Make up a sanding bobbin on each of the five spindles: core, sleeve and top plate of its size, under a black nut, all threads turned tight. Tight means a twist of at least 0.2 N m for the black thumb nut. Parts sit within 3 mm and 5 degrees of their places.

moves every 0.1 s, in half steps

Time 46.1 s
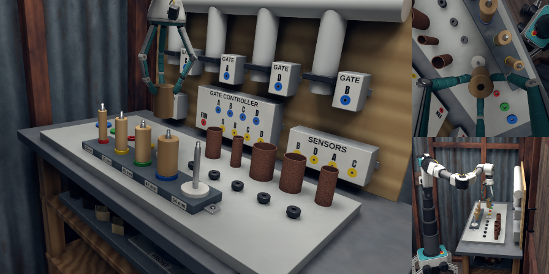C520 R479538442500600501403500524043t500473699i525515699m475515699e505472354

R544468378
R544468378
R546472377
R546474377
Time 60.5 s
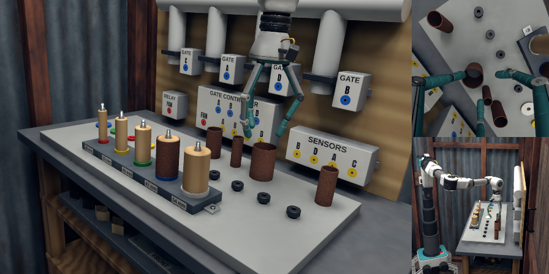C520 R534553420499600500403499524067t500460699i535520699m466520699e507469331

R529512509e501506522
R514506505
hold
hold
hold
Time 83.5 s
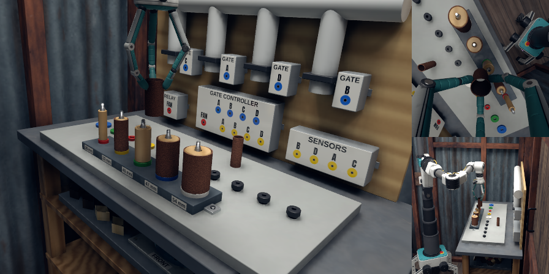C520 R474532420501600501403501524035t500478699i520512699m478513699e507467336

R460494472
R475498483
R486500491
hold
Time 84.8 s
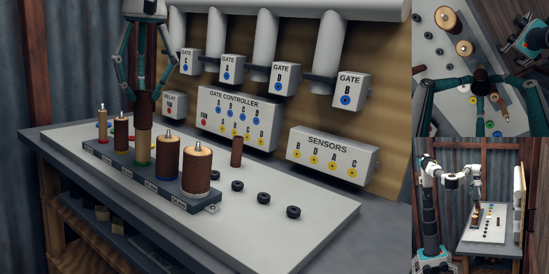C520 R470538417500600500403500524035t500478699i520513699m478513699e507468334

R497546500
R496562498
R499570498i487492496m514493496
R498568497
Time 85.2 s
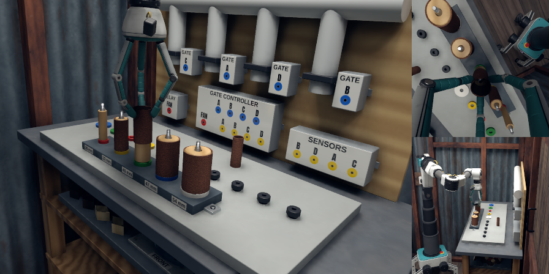C520 R470548417500600500403500524035t500478699i520513699m478513699e507471334

R499556498e499506496
R497540500e499504498
R497526500e500496497
R497514500e501496494
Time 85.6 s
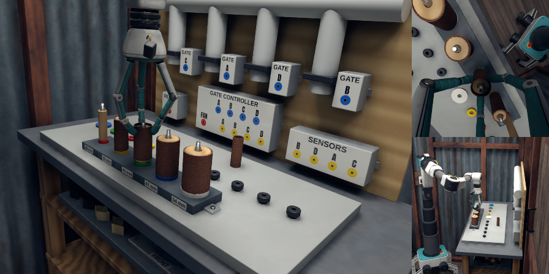C520 R470556417500600500403500524035t500478699i520512699m478513699e506472334

Re499500496
hold
hold
hold
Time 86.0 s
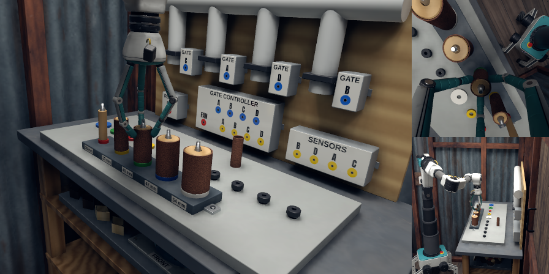C520 R470557417500600500403500524035t500478699i520512699m478513699e506472334

hold
R496496498t500504499i493496498m507496498
R497492500t500501500i500500501m500500501
R497484500t500499500i501500500m499501500
R500472500t500498500i501501500m499501500
R507450502i501501499m498501499
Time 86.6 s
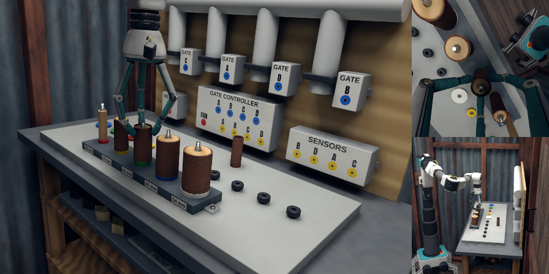C520 R470556417500600500403500524039t500476699i522513700m477514699e507472334

R521430505t500497500i502501500
R551424515t500493500i505503500m495503500
R578430525t500493500i505502500m497502500
R603456531
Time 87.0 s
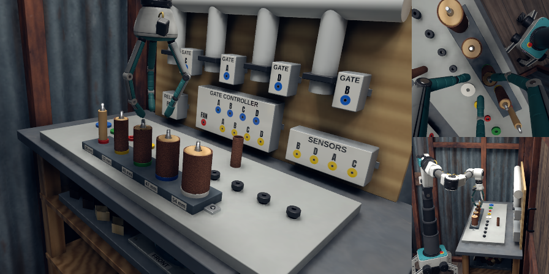C520 R477545419500600500403500524049t500469699i526516700m473516699e507469333

R614482537m499500500
R619506537
R619522537
R618534535
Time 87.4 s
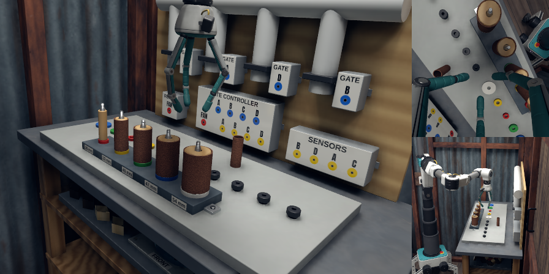C520 R495543425499600500403500524052t500468699i528516700m472516699e507469334

R615540535
R605542532e499514533
R593538528
R571530522
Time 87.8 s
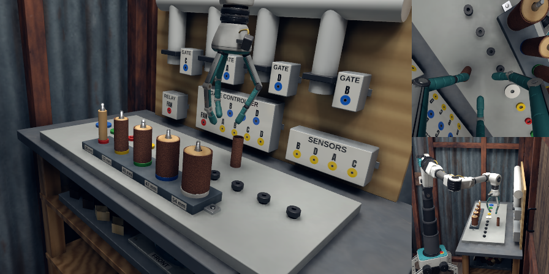C520 R516551431499600499403499524052t500468699i528516700m472516699e507472340

R552522514
R530514507
R515506504
R506500501
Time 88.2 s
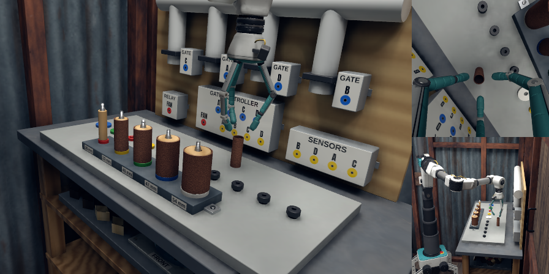C520 R523554434500600500403500524052t500468699i528516700m472516699e506473343

hold
hold
hold
R497512500t500502500i498499500m501499500
R497530500t500504500i496497500m503498500
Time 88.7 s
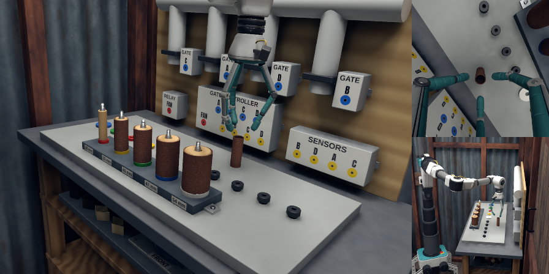C520 R524555434500600500403500524052t500468699i528516700m472516699e506473343

R497544500t500504500
R497544500t500503500i496498500m503498500
R496534498t500502500i497498499m502499500
R496524498t500506499i491495498m508496499
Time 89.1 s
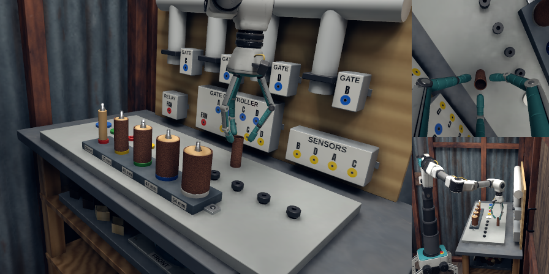C520 R524562434500600500403500524042t500473699i523513699m476514699e506476344

Rt500501500i499500500m500500501
Ri502501501m500500501
Rt500497501
hold
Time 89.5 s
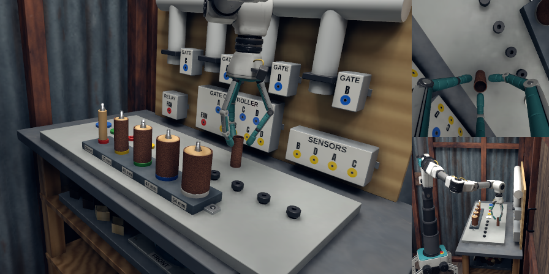C520 R524564434500600500403500524040t500473700i523513699m477513700e506476344

hold
Rt500505500i496498500m505497500
hold
Rt500505500i496498500m505497500
Rt500505500i496498500m505497500
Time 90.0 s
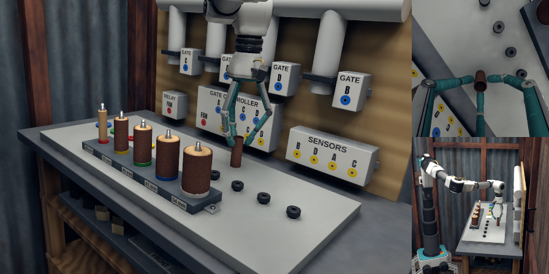C520 R524564434500600500403500524029t500479700i519511699m483510700e506476344

Rt500505500i496498500m505497500
Rt500505500i496498500m505497500
Rt500501500i499500500m501500500
Rt500504498i495497498m506496497
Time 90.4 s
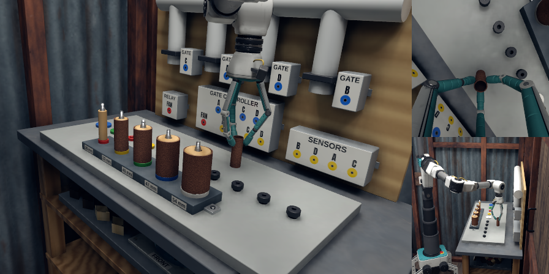C520 R524564434500600500403500524024t500482700i517510700m485509700e506476344

Rt500508497i489493496m511493495
Rt500512496i485491494m515491494
R494492499i486492495m513492495
R492482499
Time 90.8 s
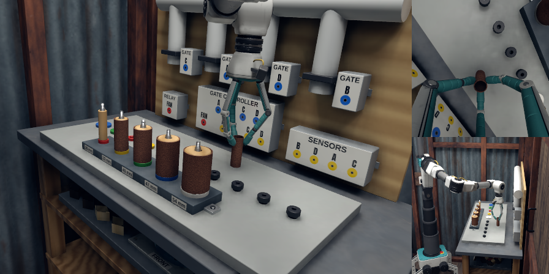C520 R524564434500600500403500524021t500483699i515509699m487508699e506476344

R478466501m513491495
R458450504
R432438508
R405432513
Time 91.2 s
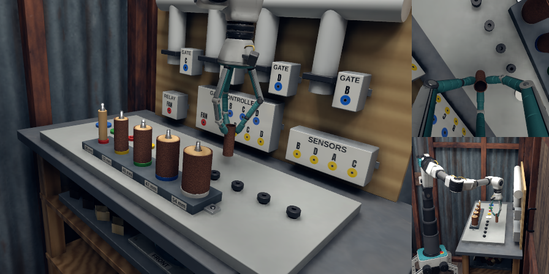C520 R517556435500600500403500524021t500483699i515509699m487508699e506475343

R388434513
R377438516
R373444516
R369448517
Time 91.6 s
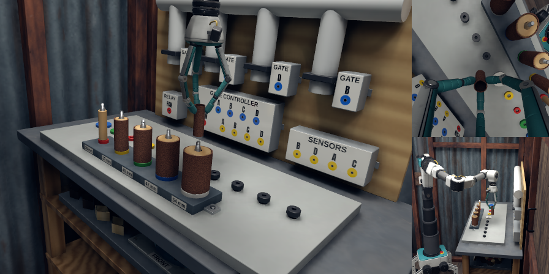C520 R497546438501600500403501524021t500483699i515509699m487508699e506474345

R369452517e497498540
R369454517
R369456517
R366460517
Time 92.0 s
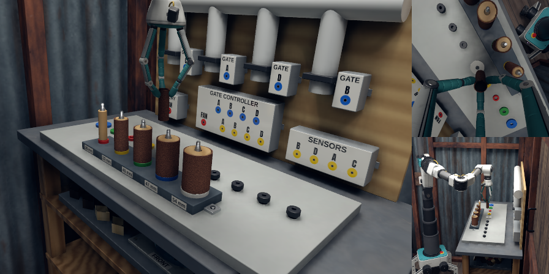C520 R475539441501600500403501524021t500483699i515509699m487508699e505474353

R366460517
R366462517
R372466515
R382472515
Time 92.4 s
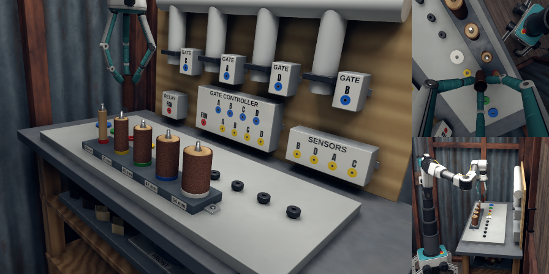C520 R454534444501600500403501524021t500483699i515509699m487508699e502476366

R401478511
R423486507
R446490505
R468496504
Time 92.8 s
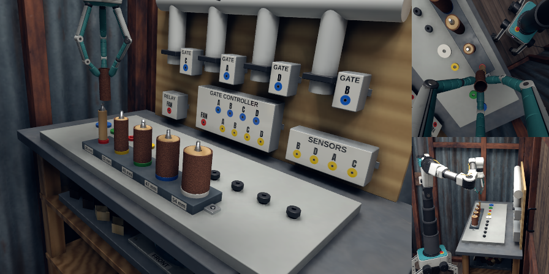C520 R442532445501600500403501524021t500483699i515509699m487508699e498478376

R483498500
hold
hold
hold
R497508500
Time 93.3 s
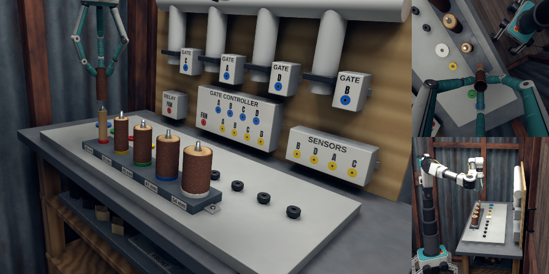C520 R440532446500600500403500524021t500483699i515509699m487508699e498478377

R497520500
R496530498
R496532498
R496530498
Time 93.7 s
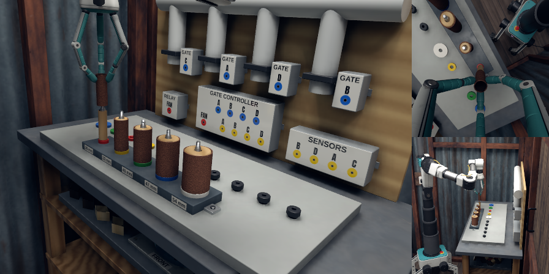C520 R440535446500600500403500524021t500483699i515509699m487508699e498480377

R497528500
R499536498i487491495
R499548498
R499562498e501520484
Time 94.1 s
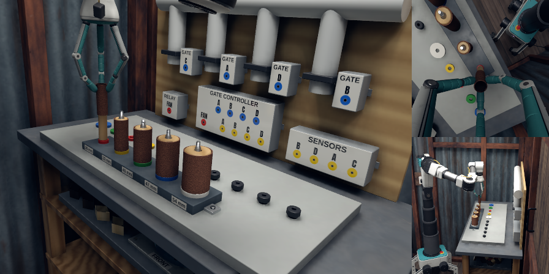C520 R440542446500600500403500524021t500483699i515509699m487508699e497483376

R497570500e499522486
R497568500
R497558500
R496542498
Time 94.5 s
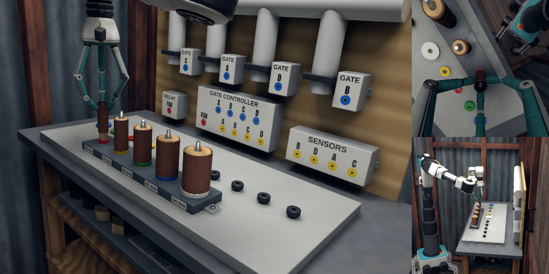C520 R440554446500600500403500524021t500483699i515509699m487508699e497487374

R497526500
hold
R499504498
hold
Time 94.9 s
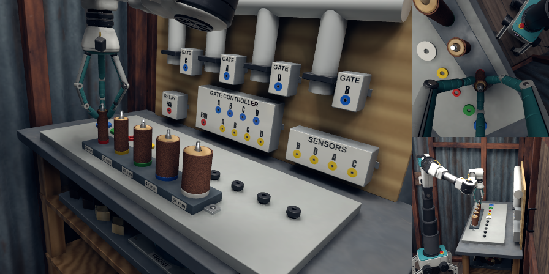C520 R440557446500600500403500524021t500483699i515509699m487508699e496488374

hold
hold
R497496500t500505499i493496498m506495498
R497492500t500500499i500500501m500500501
R497484500500496500500t500499500i501500500m499501500
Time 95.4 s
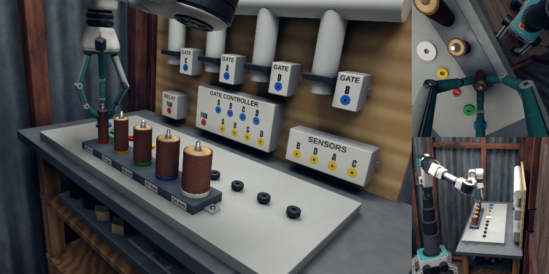C520 R440557446500600500403500524022t500483699i516509699m486508699e497488374

R497470500500492500500t500499500i501501500m499501500
R498448507500478500500t500498500i502501499m498501499
R497430520500466500500t500497500
R496434552500450500500t500492500i507504500m492504500
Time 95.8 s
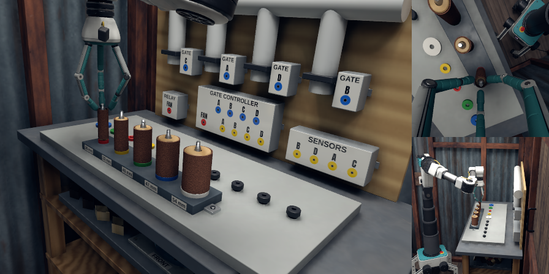C520 R440550447500600500401500514027t500480699i518510699m484510699e497485375

R496456585500442500500t500487500i511507500m487507500
R494500606500436500500i509506500
R496538612502434499500t500494500
R496572602502432499500
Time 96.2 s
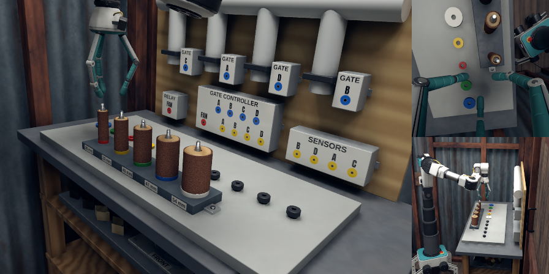C520 R440548462500600499402500479053t500467699i528517699m471517699e491484387

R498588591502432499500i501500500
R499594573502432499500
R498592558502434499500
R498576538502444499500
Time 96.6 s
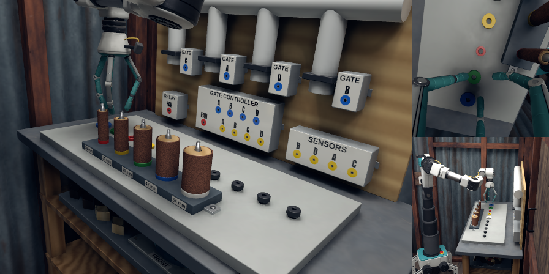C520 R440563476500600499417499444054t500467699i529517699m471517699e483489396

R499556526504456499500e485512513
R498534514503472500500
R499518506
R497506502502494499500
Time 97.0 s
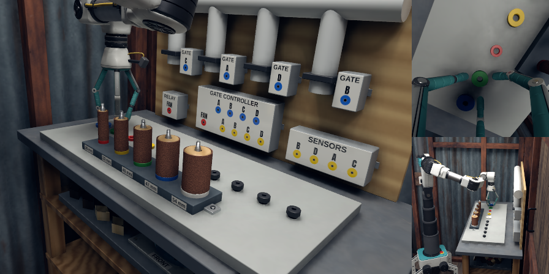C520 R440571480500600500431500428054t500467699i529517699m471517699e481491398

hold
hold
hold
R499510498
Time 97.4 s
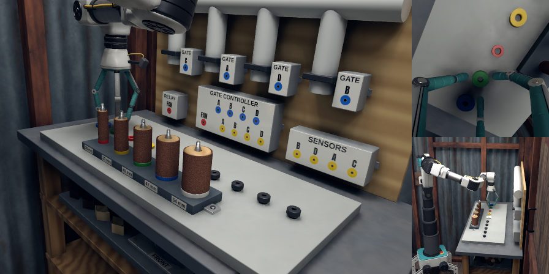C520 R440571480500600500431500427054t500467699i529517699m471517699e481491398

R499522498
R498534497
R496536498
R496528498
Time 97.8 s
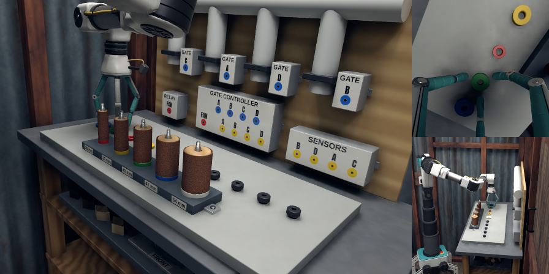C520 R440576480500600500431500427054t500467699i529517699m471517699e480493398

R497518500
hold
hold
hold
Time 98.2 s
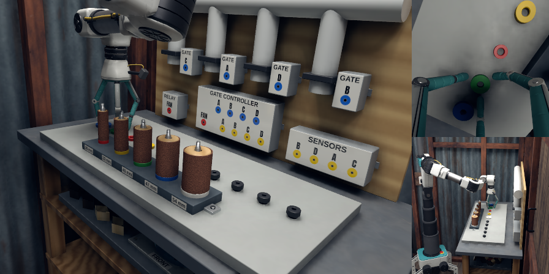C520 R440578480500600500431500427054t500467699i529517699m471517699e480494398

Rt500504500i496498500m504498500
hold
Rt500504500
Rt500504500i496498500m503498500
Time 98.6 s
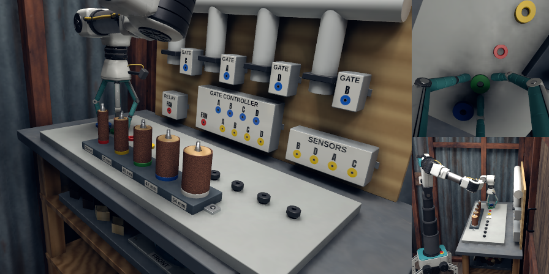C520 R440578480500600500431500427047t500471699i526515699m474515699e480494398

Rt500504500m503498500
Rt500504500i496498500m503498500
Rt500504500i497498500m503498500
Rt500504500i497498500m503498500
Rt500504500i497498500m503498500
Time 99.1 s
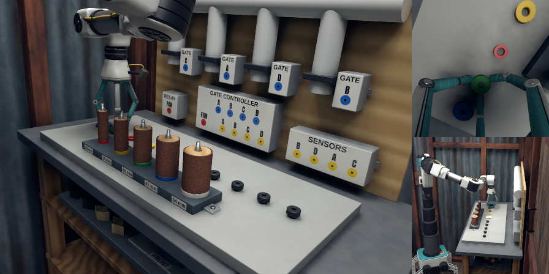C520 R440578480500600500431500427038t500476699i523513699m477513699e480494398

Rt500501500i500499500m500499500
Rt500504499i494496499m506497499
Rt500506498i491495498m509495498
R498494497
R499484496t500506499i491495498m509495498
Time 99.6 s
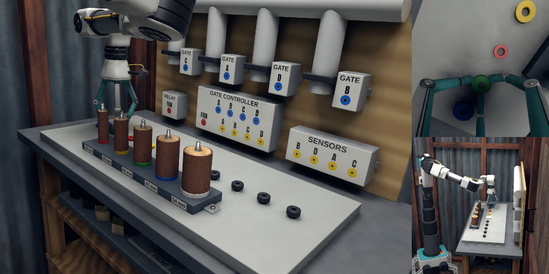C520 R440578480500600500431500427036t500478699i522513699m478513699e480494398

R503464488t500506499
R510440473
R520422450
R532412429
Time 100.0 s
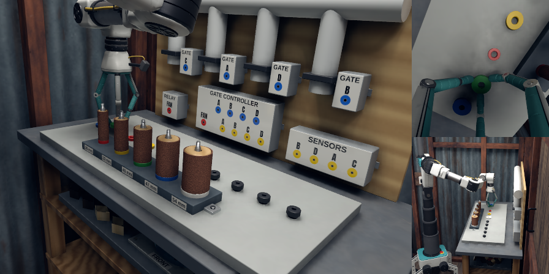C520 R442571477500600501431501427035t500478699i522512699m478513699e484491395

R541410410
R547412401
R548420393
R549426392
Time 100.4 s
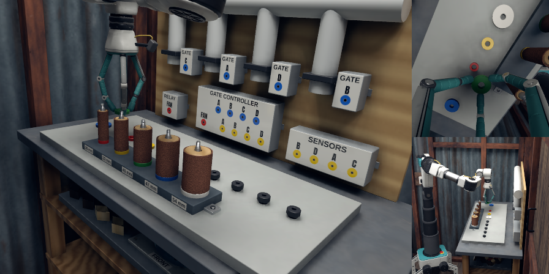C520 R448558464500600501431501427035t500478699i522513699m478513699e495484381

R550434386
R552440385
R554450381
R554460378
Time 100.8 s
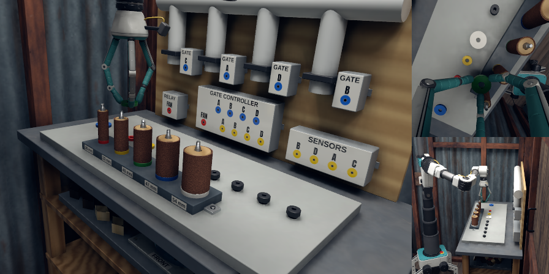C520 R459547443500600501431501427035t500478699i522512699m478513699e503477362

R552472382
R549486392i491496497
R540498409
R529508431
